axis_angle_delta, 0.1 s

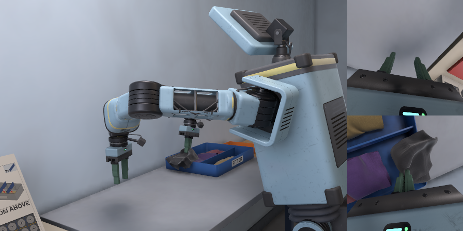R 625 -222 93, -1 27 -96, 8 96 27, 3. L 499 369 134, 0 0 -100, -28 96 0, 51. Base. Camera -451 1272 534, 60 -78 -14, -79 -60 -5

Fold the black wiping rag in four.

right position: 0.0 -1.5 -0.7; rotation: -0.71 -0.10 -0.70 0.1; gripper: 0.4
left position: 0.0 0.0 0.0
base: 0.0 0.0 0.0
